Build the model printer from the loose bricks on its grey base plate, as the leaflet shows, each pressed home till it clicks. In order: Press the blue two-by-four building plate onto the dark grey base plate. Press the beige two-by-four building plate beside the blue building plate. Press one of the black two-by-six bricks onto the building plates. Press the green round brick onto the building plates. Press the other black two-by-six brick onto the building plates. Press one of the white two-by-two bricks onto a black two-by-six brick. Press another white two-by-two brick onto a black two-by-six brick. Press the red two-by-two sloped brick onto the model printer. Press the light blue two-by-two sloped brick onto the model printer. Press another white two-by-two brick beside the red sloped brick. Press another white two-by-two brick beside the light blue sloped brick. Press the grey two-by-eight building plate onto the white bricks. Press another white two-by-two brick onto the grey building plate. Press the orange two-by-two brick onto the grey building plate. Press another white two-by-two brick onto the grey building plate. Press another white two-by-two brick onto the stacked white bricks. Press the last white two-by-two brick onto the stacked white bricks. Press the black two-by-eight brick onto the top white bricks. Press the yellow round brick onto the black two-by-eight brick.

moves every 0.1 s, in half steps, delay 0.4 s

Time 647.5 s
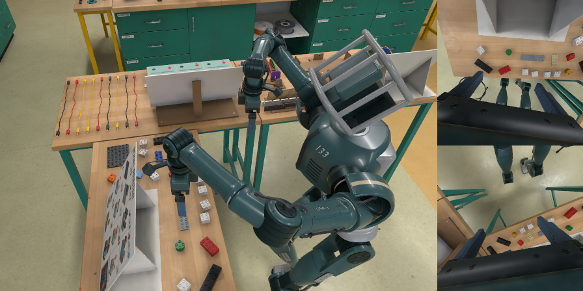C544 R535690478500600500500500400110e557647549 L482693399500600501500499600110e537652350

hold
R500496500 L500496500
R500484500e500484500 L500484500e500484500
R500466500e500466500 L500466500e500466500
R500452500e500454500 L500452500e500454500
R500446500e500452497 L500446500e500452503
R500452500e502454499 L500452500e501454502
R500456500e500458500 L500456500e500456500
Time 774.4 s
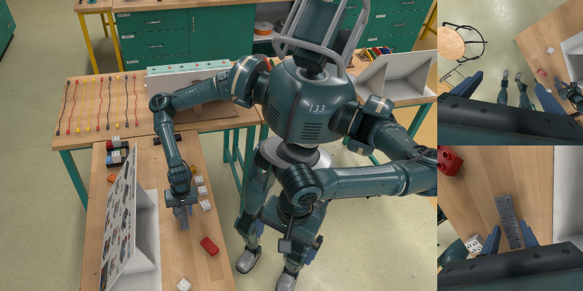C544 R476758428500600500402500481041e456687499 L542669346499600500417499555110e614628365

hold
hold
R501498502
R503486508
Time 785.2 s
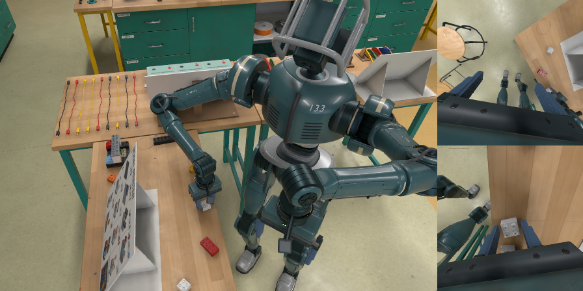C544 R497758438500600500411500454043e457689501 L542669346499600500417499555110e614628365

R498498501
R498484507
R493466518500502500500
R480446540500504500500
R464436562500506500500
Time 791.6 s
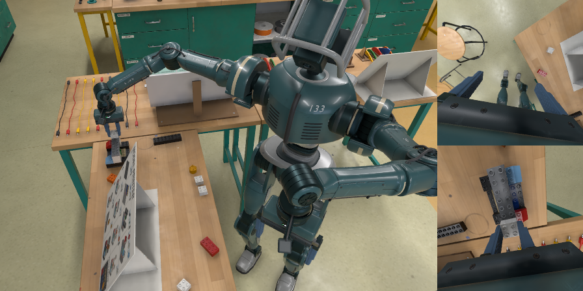C544 R397740517499600501402500479031e463658541 L542669346499600500417499555110e614628365

R503502500
R500502503
R498504504
R497510502
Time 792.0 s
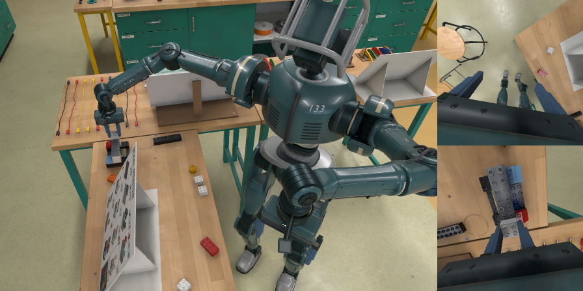C544 R397741516500600500402500479031e463659541 L542669346499600500417499555110e614628365

R499518498
R499524498
R499526498
hold
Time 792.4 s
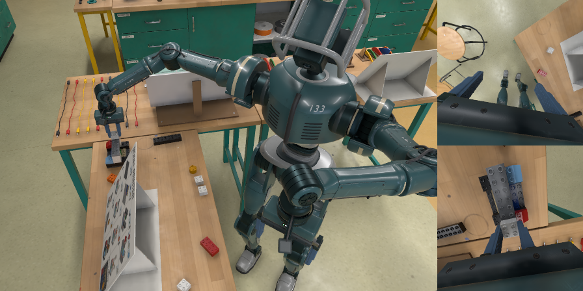C544 R397741517500600500402500479031e463659541 L543669346499600500417499555110e614628365

hold
R499512498
R499502498
R499500498
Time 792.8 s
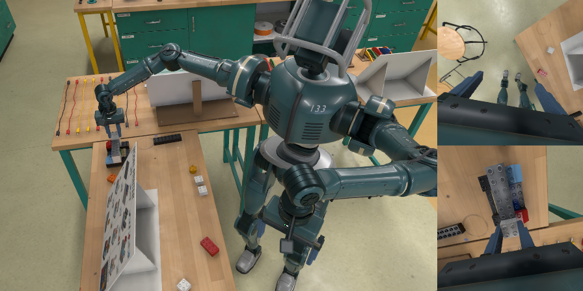C544 R397742517499600500402499479031e463659540 L543669346499600500417499555110e614628365

hold
R502500499
hold
hold
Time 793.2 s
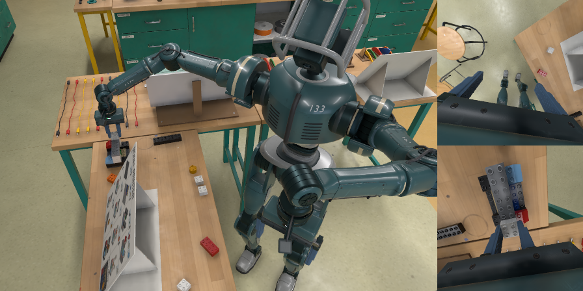C544 R397742517500600500402500479031e463659541 L542669346499600500417499555110e614628365

R500500500500500500510
hold
hold
hold
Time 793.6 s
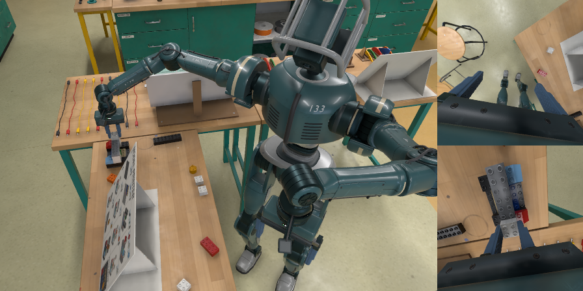C544 R397742516500600500402500479031e463659541 L542669346499600500417499555110e614628365

R500496500
R500480500
R499464496500502500500
R503458468500514500500
R508464437502528499500
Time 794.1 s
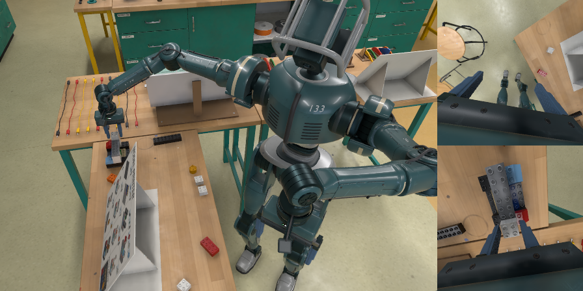C544 R397742517500600500402500479041e463659541 L542669346499600500417499555110e614628365

R510484413502536499500
R509506406502540499505
R509524406500540500500
R508532407500540500500e475526454
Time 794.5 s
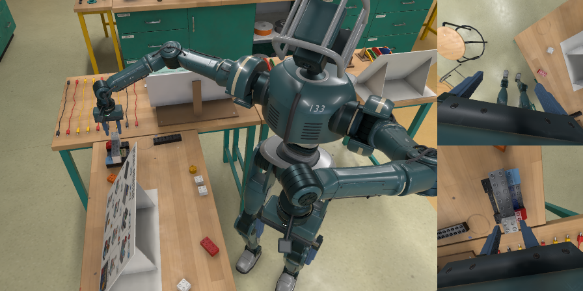C544 R397736514499600500402499483041e464658542 L542669346499600500417499555110e614628365

R509538408500540500500
R507544412500540500500
R508556424500540500500
R506558438500536500500
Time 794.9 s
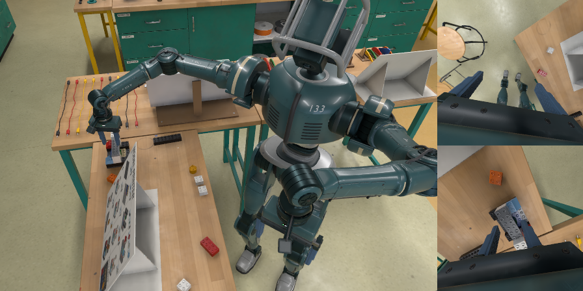C544 R399737493500600500401500514046e459664533 L542669346499600500417499555110e614628365

R505546459500526500500
R503532478500516500500
R501516492
hold
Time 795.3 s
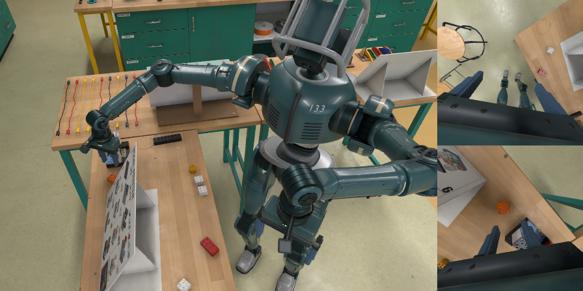C544 R401745477500600500408500538046e456668524 L542669346499600500417499555110e614628365

hold
hold
hold
hold
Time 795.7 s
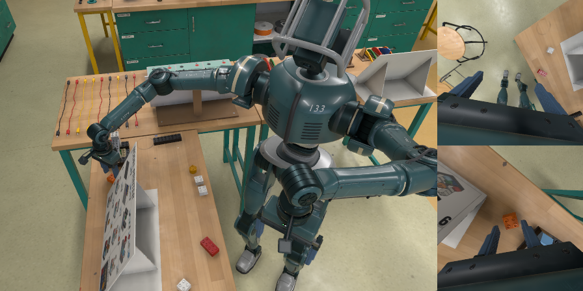C544 R401752471500600500414500550046e454672518 L542669346499600500417499555110e614628365

R498500501
hold
R500500500
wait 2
R498514501500496500500
R497528500500492500500
R499532498
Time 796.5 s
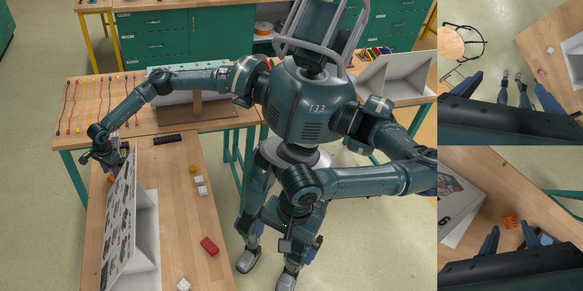C544 R401752471500600500413500550046e455672518 L542669346499600500417499555110e614628365

R499524498
R500516500
hold
R500502500
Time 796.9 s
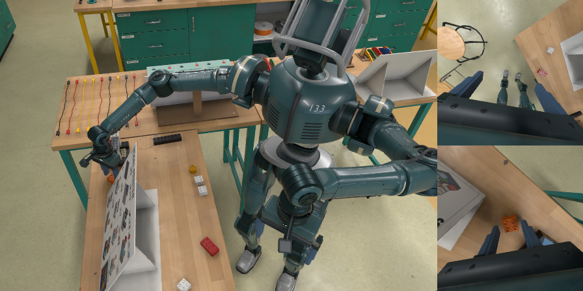C544 R401757471500600500412500547046e454674517 L542669346499600500417499555110e614628365

R500500500500500500460
R500500500500500500460
R500500500500500500460
R500500500500500500466
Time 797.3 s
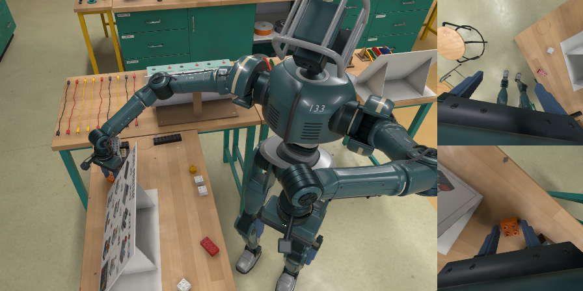C544 R401759471500600500412500547046e454675516 L542669346499600500417499555110e614628365

hold
hold
R500498500500498500500
R498484501500496500500
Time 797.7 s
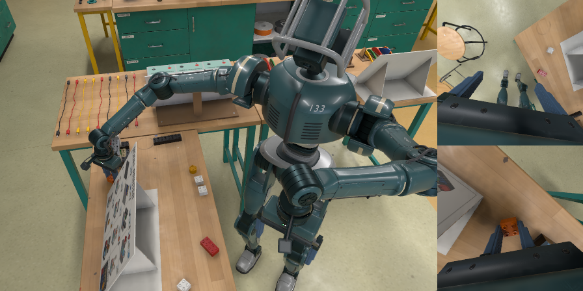C544 R401759471500600500412500547031e454675516 L542669346499600500417499555110e614628365

R499466506500490500500
R500444513498480501500
R501428524499470498500
R499422538499466498500
R499428548500464500500
